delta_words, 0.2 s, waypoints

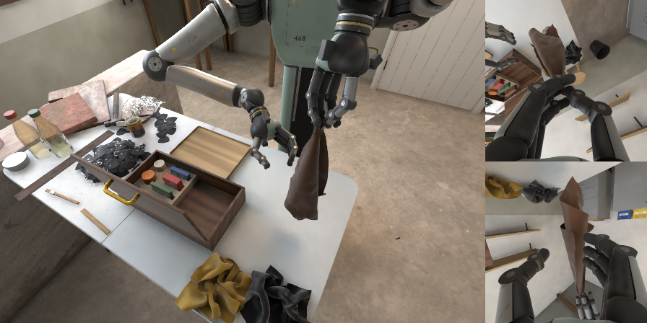R 75 532 483, 28 21 -94, 96 0 29, 54, tips 0 -37 145, 23 35 147, 0 35 146, -23 34 147. L 149 322 397, -20 88 -44, 42 -33 -85, 0, tips 0 5 144, 23 5 144, 0 -11 149, -23 1 145. Base. Camera 729, -3 74 67, 100 4 0

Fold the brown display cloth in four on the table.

R left 1 down 1 away 1 close 1t500501500i500500500m500500500r500500500 L right 2 away 2 tipaway 3 ccw 5 open 1t500491496i500500500m500513495r500499500 B500500500
